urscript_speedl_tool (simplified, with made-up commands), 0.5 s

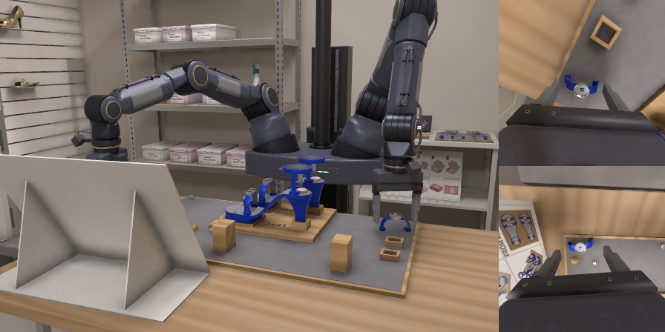R -352 315 1084, 0 100 0, 29 0 96, 82. L 357 374 1069, 0 100 0, -100 0 0, 83. Base. Camera 1199, 0 22 98, 100 2 0

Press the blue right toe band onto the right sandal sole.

right: speedl(in_tool([0.000, 0.000, 0.000, 0.00, 0.00, 0.00]), a=5)
right: rq_move(64)
left: speedl(in_tool([0.001, 0.000, 0.033, 0.00, 0.00, 0.00]), a=5)
left: rq_move(110)
set_base([0.000, 0.000, 0.000])
